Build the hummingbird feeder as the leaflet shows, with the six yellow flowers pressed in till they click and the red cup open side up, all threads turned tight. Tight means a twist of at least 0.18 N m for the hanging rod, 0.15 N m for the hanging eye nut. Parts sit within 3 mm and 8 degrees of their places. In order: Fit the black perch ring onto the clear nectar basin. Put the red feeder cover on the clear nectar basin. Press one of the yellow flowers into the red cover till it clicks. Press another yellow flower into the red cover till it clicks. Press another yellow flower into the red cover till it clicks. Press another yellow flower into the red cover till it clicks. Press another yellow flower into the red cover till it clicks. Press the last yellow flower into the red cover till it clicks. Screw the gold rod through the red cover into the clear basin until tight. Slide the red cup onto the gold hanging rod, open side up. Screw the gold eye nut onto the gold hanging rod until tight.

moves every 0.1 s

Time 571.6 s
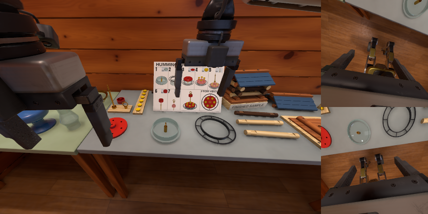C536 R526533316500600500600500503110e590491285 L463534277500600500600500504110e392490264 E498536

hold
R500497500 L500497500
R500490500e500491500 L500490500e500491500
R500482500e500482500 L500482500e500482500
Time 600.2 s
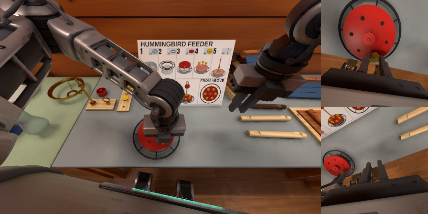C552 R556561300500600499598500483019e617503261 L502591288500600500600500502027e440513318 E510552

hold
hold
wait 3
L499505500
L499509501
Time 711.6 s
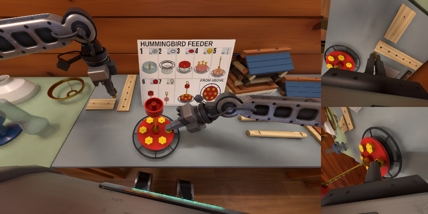C552 R505591300424565499565576502000e611537273 L454570327500600500473500596005e390519295 E510552

L541471474499486500500
L541471474499486499500
L540471474500486499500e529478519
L540471474500486500500e533474518
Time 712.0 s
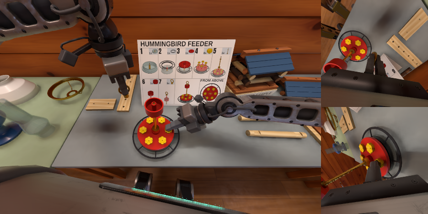C552 R505591300424565499565576502000e611536273 L472557315500600500454500589005e401512303 E510552

L539472474499486500500
L537474476499487500500
L528479482500490499500
L519486488500493499500
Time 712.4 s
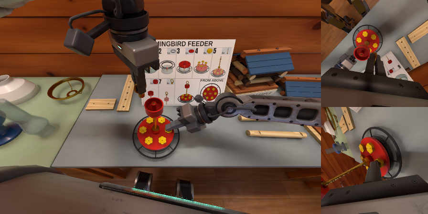C552 R505591300424565499565576502000e611536273 L487546305500600500439500579005e416501309 E510552

L510493494499496500500
hold
hold
hold
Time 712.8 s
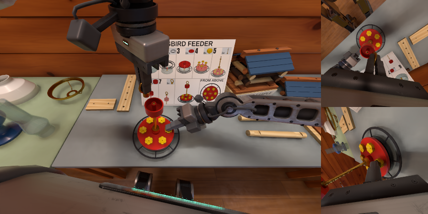C552 R505591300424565499565576502000e611536273 L490544303500600499436500577005e419500310 E510552

hold
hold
hold
L506502497
L512503493
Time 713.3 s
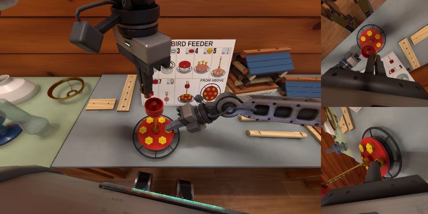C552 R505591300424565499565576502000e611536273 L491544302500600499436500577005e420500310 E510552

L513505492
L510505495
L505507498500500499500
L502507500
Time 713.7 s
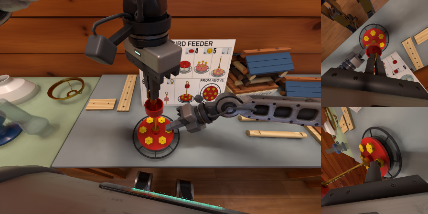C552 R505591300424565499565576502000e611536273 L495547300500600499436500577005e424500311 E510552

hold
hold
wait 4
L500501501500504500500
L499500501500521500500
